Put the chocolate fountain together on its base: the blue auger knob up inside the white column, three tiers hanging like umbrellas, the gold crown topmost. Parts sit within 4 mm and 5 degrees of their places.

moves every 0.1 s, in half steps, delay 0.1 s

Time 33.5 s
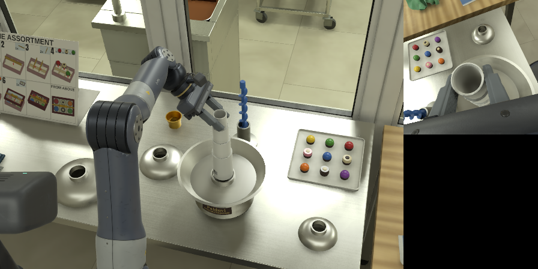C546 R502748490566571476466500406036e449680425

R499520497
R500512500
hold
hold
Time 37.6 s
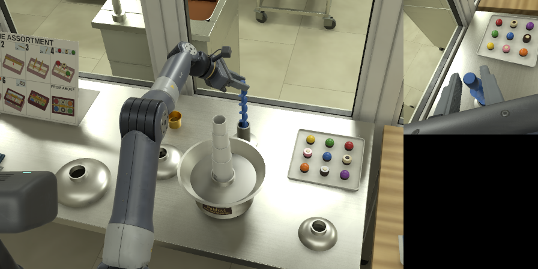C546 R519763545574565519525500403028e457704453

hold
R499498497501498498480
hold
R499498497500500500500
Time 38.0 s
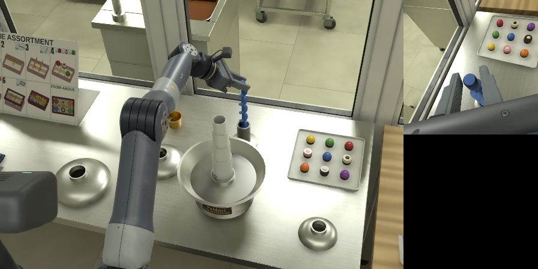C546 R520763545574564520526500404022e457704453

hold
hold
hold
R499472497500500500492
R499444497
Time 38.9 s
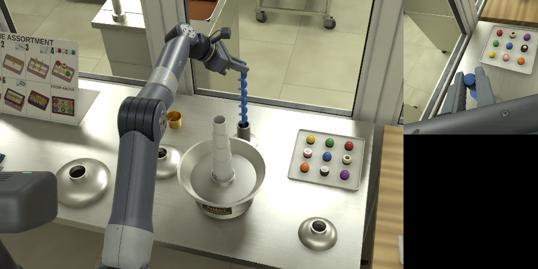C546 R519744545574565520526500403015e457702451

R496394483
R495398472
R490402457501502498500
R485412444500504500500
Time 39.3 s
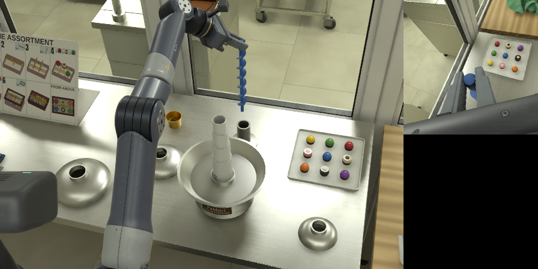C546 R518721540574564520526500403015e456699448

R480414433500504500500
R481418427
R483424428500502500500
R483422428
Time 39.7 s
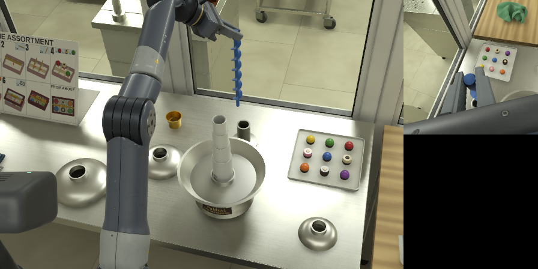C546 R514703526574564518524500403015e453688437

R482422430500502500500
R480420429
R478424428500502500500
R477430425
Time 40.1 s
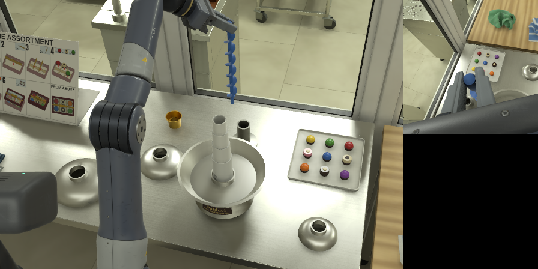C546 R510686511575564518523500403015e450680425

R470442420500502500500
R466460421
R472490436500502500500
R484514461
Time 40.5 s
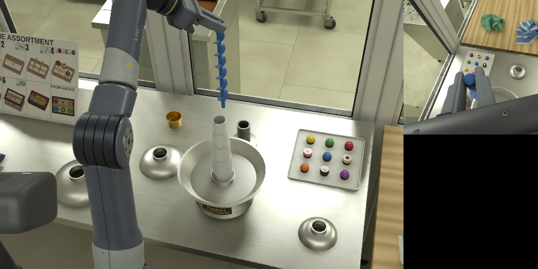C546 R503675495575564517522500403015e446674411

R494516484
hold
hold
hold
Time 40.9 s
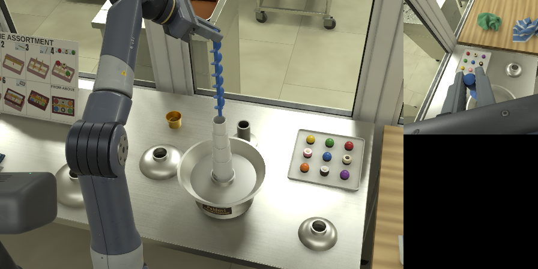C546 R502678491575564516522500402015e445672404

hold
hold
R496520500
R493540501
R496552500
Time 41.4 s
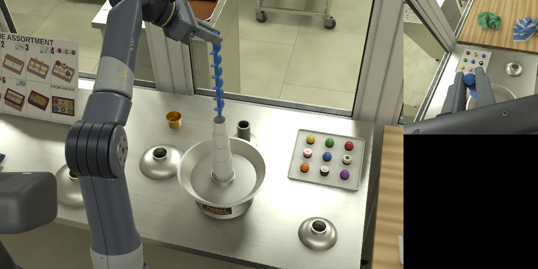C546 R501681492575564516522500402015e445672404

R501560498
R501570498
R501578498
R501584498
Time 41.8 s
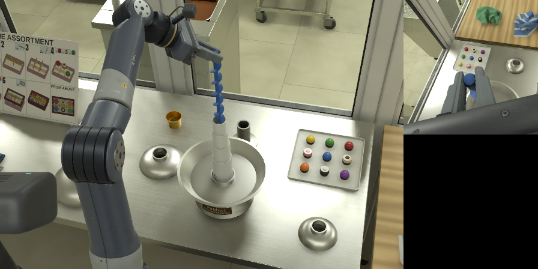C546 R501695492575564517522500402015e444671400

R501594498
R501596498
R501596498
R501596498
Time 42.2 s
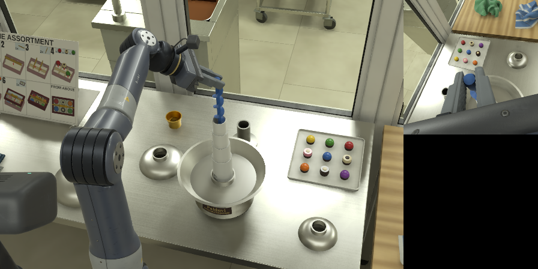C546 R501716491575564517522500402015e444670398

R500594500
R500582500
R501566498
R501550498
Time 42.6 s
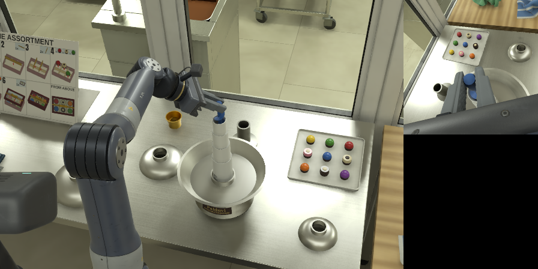C546 R502735491575564517522500402015e444671402

R500536500
R500520500
R499506497500500500523
hold
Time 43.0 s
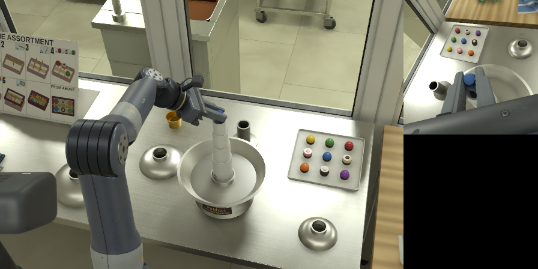C546 R502741491575564517522500402015e445672404

hold
hold
hold
hold
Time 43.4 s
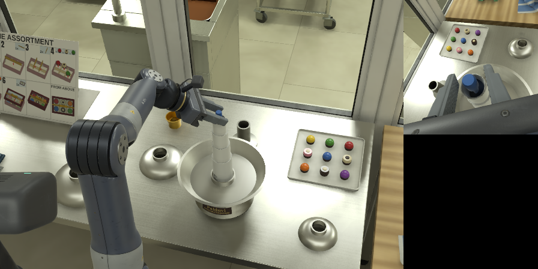C546 R502742491575564517522500402038e445672404

hold
hold
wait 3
R482484497
R460466492
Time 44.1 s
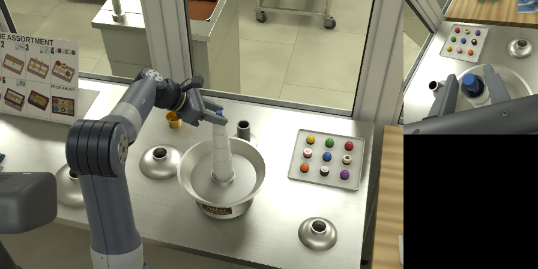C546 R501742491575564516522500402038e445672404

R436458488
R420466490500498500540
R408492498501496498540
R409524505501494498540
